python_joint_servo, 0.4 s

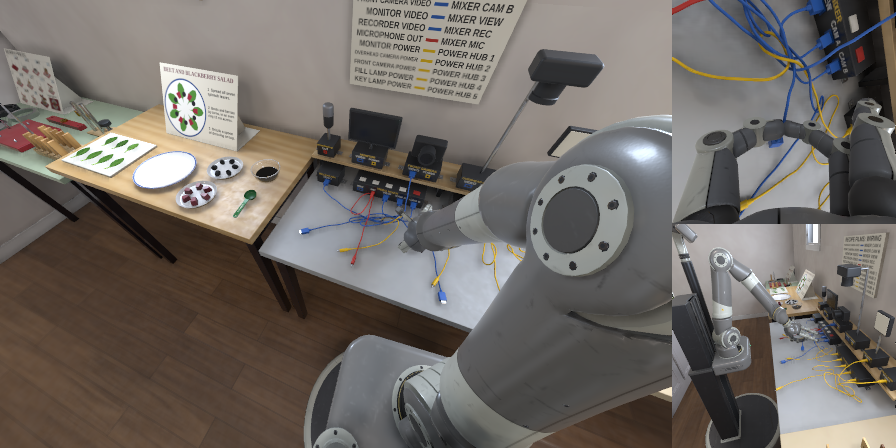R joints -39 6 -33 144 165 3 -126, 523 51 63, 56 3 -83, 71 -54 46, 0, tips 0 -11 158, 30 103 174, 0 7 161, -30 107 171. Torso joints 659. Base. Head 16 52. Camera 13 177 701, 59 17 -79, 28 -96 0
arm.servo_j([-0.688, 0.099, -0.570, 2.508, 2.876, 0.051, -2.205])
arm.gripper.move(0.000)
arm.move_thumb(0.000, -0.011, 0.158)
arm.move_index(0.030, 0.103, 0.174)
arm.move_middle(0.000, 0.007, 0.161)
arm.move_ring(-0.030, 0.107, 0.171)
torso.move(0.659)
base.move(0.000, 0.000, 0.000)
head.move(0.281, 0.906)

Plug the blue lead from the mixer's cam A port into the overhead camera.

arm.servo_j([-0.884, 0.095, -0.732, 2.456, 2.874, -0.182, -1.982])
arm.move_thumb(0.000, 0.011, 0.143)
arm.move_index(0.030, 0.108, 0.170)
arm.move_middle(0.000, -0.026, 0.133)
arm.move_ring(-0.030, 0.108, 0.170)
head.move(0.282, 0.906)
